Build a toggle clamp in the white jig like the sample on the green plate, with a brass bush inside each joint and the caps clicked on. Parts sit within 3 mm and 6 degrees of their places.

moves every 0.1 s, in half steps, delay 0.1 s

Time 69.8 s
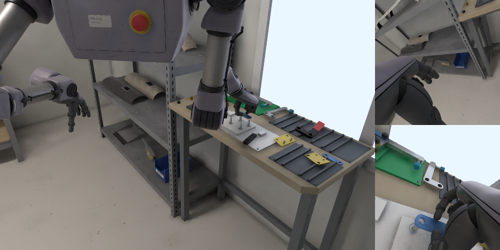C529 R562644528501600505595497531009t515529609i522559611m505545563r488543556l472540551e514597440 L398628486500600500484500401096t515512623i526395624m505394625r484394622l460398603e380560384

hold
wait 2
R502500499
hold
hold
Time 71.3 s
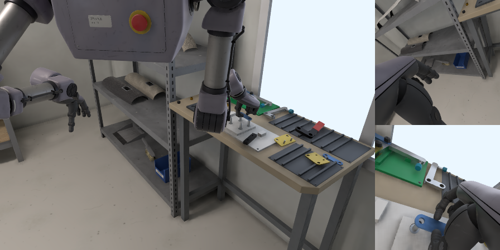C529 R563646528498599511594498534008t515529609i522559611m505545563r488543556l472540551e516597436 L398628486500600500484500401096t515512623i526395624m505394625r484394622l460398603e380560385

R500508500
R500508500
R500508500
R500508500
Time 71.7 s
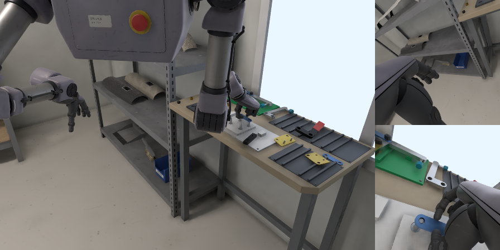C529 R563648528498599511594498534008t515529609i522559611m505545563r488543556l472540551e516597436 L398628486500600500484500401096t515512623i526395624m505394625r484394622l460398603e380560384

R500508500
R500510500
R500510500
R500512500
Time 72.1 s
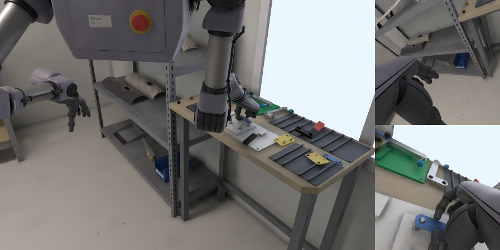C529 R563650528498599511594498534008t515529609i522559611m505545563r488543556l472540551e516597436 L398628486500600500484500401096t515512623i526395624m505394625r484394622l460398603e380560384

R500512500
R500512500
R500512500
R500508500
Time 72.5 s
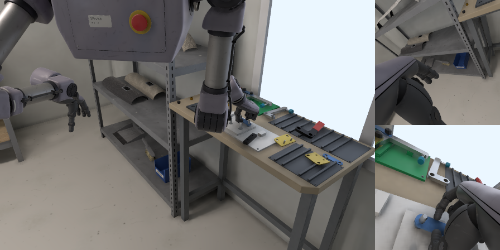C529 R563653528498599511594498534008t515529609i522559611m505545563r488543556l472540551e516597436 L398628486500600500484500401096t515512623i526395624m505394625r484394622l460398603e380560384

hold
R500500500
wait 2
Rt501504498i500497498
Rt501500500i500499500
Rt500499500i500501500
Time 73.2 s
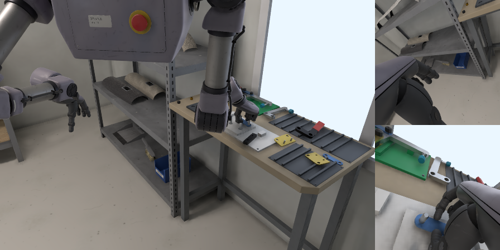C529 R563653528498599511594498534009t515529609i522560611m505545563r488543556l472540551e516597436 L398628486500600500484500401096t515512623i526395624m505394625r484394622l460398603e380560384

hold
Rt499498500i500503500m500500501r500500501l500500501
Rt500496500i501507499m500499505r500499505l500499504
Rt501495500i501507499m500500506l500499504
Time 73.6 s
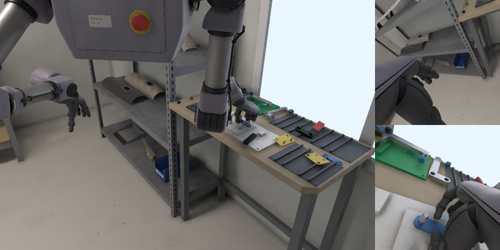C529 R563653528498599511594498534011t515528609i522562611m505545564r488543557l472540551e516597436 L398628486500600500484500401096t515512623i526395624m505394625r484394622l460398603e380560384

Rt501497500m500500506r500499505l500499505
Rt501500500i500502499m500500505r500499505l500499504
Rt500501500m500499504r500499504l500499504
R500484500m500499503r500499503l500499502
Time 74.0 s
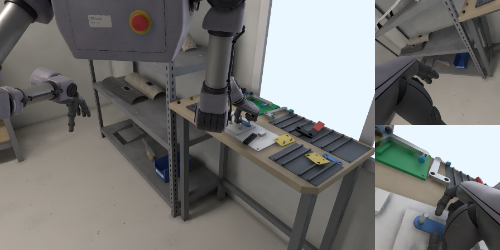C529 R563653528498599511594498534017t516524609i523568610m505544572r489541564l473538558e516597436 L398628486500600500484500401096t515512623i526395624m505394625r484394622l460398603e380560384

R500454500l500499501
R500432500
R500424500
R500440500
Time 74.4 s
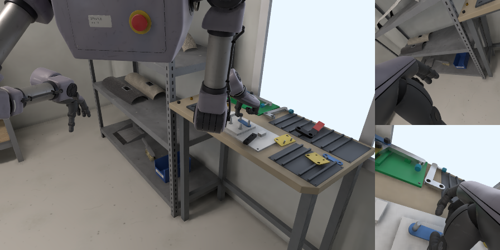C529 R563641528498599511594498534016t516525609i523568609m505544574r489540566l473537559e515597436 L398628486500600500484500401096t515512623i526395624m505394625r484394622l460398603e380560385

R501472502
hold
R500500500
hold
Rt500500501i500501502
Rt500494507i501508510
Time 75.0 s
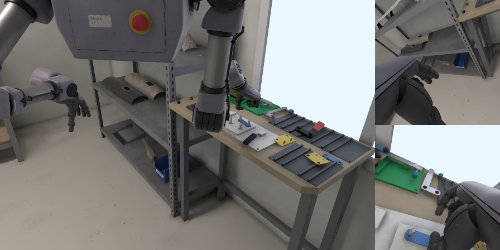C529 R563637528498599511594498534016t516525609i523568610m505544574r489540566l473537559e515597437 L398628486500600500484500401096t515512623i526395624m505394625r484394622l460398603e380560385

Rt499481515i501522516
Rt499469513i502529512
Rt500472506i502524504
hold
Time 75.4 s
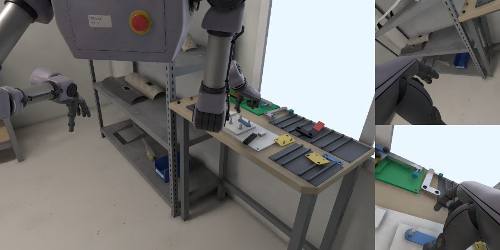C529 R563637528498599511594498534056t514499625i525596626m505544574r489540566l473537559e515597437 L398628486500600500484500401096t515512623i526395624m505394625r484394622l460398603e380560384

Rt501493499i501505499
hold
hold
R519500477500498500500t500505501i500496501
R542500453503496501500
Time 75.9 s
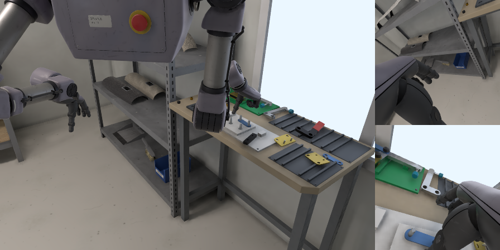C529 R563637528498599511594498534071t515488623i526604625m505543574r489540566l473537559e516597435 L398628486500600500484500401096t515512623i526395624m505394625r484394622l460398603e380560384

R561500430504494502500t500506502
R571500422505492504500t500510503i500496501m500500499r500500499l500500499
R576502415507490505500t499500500i500503499m500500501r500500501l500500501
R578502411507488505500t499501501i500501500m500500501r500499500l500501500
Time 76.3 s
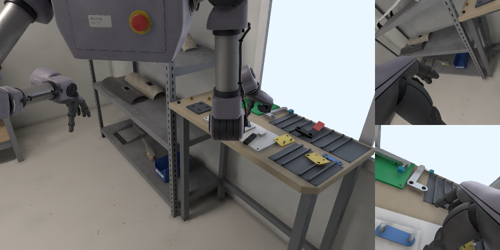C529 R576637513495599514592499538057t515498626i525595628m505544573r489540565l473537559e536595415 L398628486500600500484500401096t515512623i526395624m505394625r484394622l460398603e379560385

R576508412506488506500t500508501i500494501m500500497r500500498l500501498
R573514419506490506500t501519503i499485502r500500497
R562520427505492504500r500500497l500500498
R553526435505492504500t500510500i500491500m500500497r500500497l500500498
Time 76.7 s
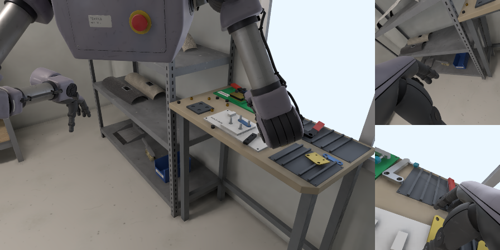C529 R591639496490598518589501546041t515509628i524585629m505544571r489540563l473538557e562578393 L398628486500600500484500401096t515512623i526395624m505394625r484394622l460398603e379560385

R541526451m500500497r500500497l500500498
R529524467501498502500t499478496i502521496m500500504r500500504l500499503
R516514484i502521497
hold
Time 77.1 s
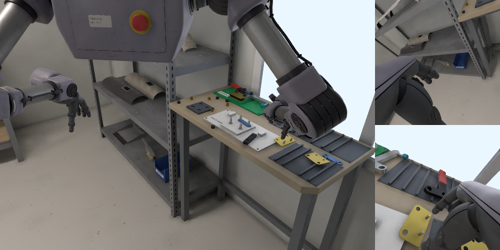C529 R599644487488597519587501548039t515510627i524585628m505543570r489540562l473538556e569570389 L398628486500600500484500401096t515512623i526395624m505394625r484394622l460398603e380560385

Rt500494499
hold
hold
hold
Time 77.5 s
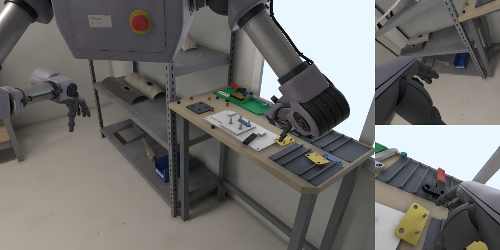C529 R599645486488597519587501548065t515492624i525600626m505544574r489540566l473537559e570569389 L398628486500600500484500401096t515512623i526395624m505394625r484394622l460398603e380560384

R497508515
R497518532501500497500
R495526540
R496530537498500497500
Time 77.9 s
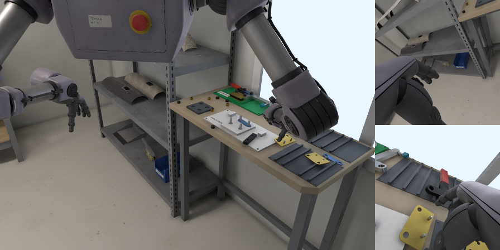C529 R599647490489597519587500548064t515493624i525600626m505544574r489540566l473537559e566574391 L398628486500600500484500401096t515512623i526395624m505394625r484394622l460398603e380560384

R496532525
R496532514
R498528504
R499520503
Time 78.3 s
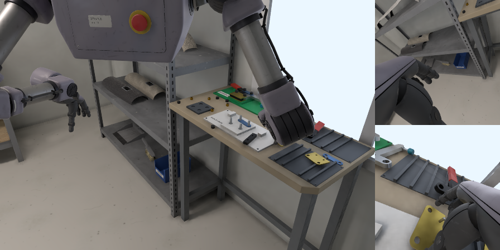C529 R598654495490598518587500549064t515493624i525600626m505544574r489540566l473537559e558583399 L398628486500600500484500401096t515512623i526395624m505394625r484394622l460398603e380560384

R500510500500502500500
hold
hold
hold
Rt500501500i500499500
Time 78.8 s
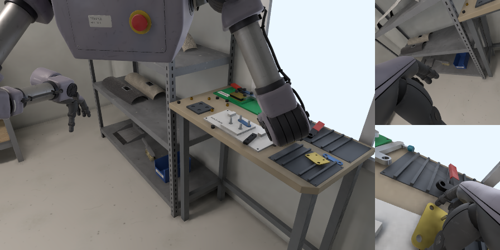C529 R598656495490598518588500548064t515492624i525600626m505544574r489540566l473537559e557583400 L398628486500600500484500401096t515512623i526395624m505394625r484394622l460398603e380560384

Rt500504500i500496500
Rt500505500i500496500
Rt500505500i500496500
Rt500506500i500496500
Rt500506500i500496500
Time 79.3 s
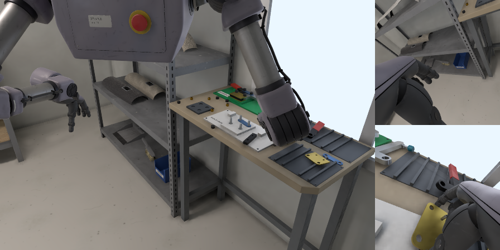C529 R598655495490598518588500548059t515495624i525595626m505544574r489540566l473537559e557583400 L398628486500600500484500401096t515512623i526395624m505394625r484394622l460398603e380560384

Rt500507501i500496500
Rt500508501i500500499
Rt500507501i500497500
Rt500515501i499489501m500500498r500500498l500501498
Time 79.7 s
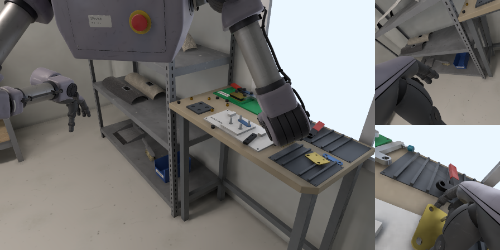C529 R598655495490598518588501548055t515498624i525592625m505544574r489540566l473537559e557583400 L398628486500600500484500401096t515512623i526395624m505394625r484394622l460398603e380560384

Rt500522500i498480500m500500497r500500497l500500497
Rt501524500i499479500m500500497r500500497
R500498500t501525500m500500497r500500497l500500498
R501482502499510498500m500500497r500500497l500500498
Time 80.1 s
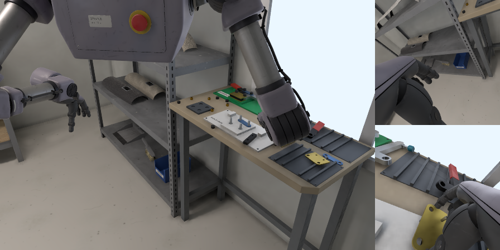C529 R598655495489598518588501548053t515500624i524590626m505544571r489540563l473537557e557583400 L398628486500600500484500401096t515512623i526395624m505394625r484394622l460398603e380560384

R501462502498522497500t503523500i499479499m500500497r500500497l500500498
R505448504495538496500i498478499m500500497r500500497l500500498
R511446503492552498500
R518448508489564497500m500500497r500501498l500501498
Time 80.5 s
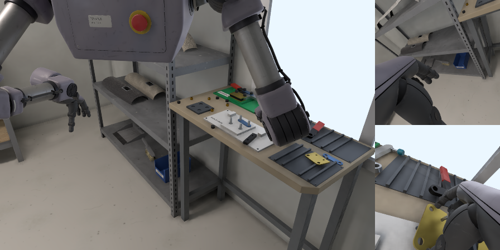C529 R599649495494598518594500534052t514501624i525591626m505544567r489540559l473538554e557584400 L398628486500600500484500401096t515512623i526395624m505394625r484394622l460398603e380560384

R527454510487570498500
R534462511487572501500
R541468511485572502500t504523500m500501498r500501499l500501499
R548476512486570504500
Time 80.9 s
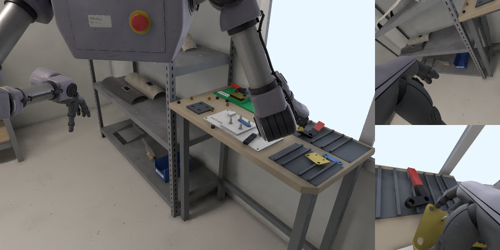C529 R606639496502600510598500479052t514501624i525591626m505544564r488541557l473539552e556590421 L398628486500600500484500401096t515512623i526395624m505394625r484394622l460398603e380560384

R549484513489564504500
R550490511490554503500r500501499l500501499
R544494509492542502500
R526498506495524503500
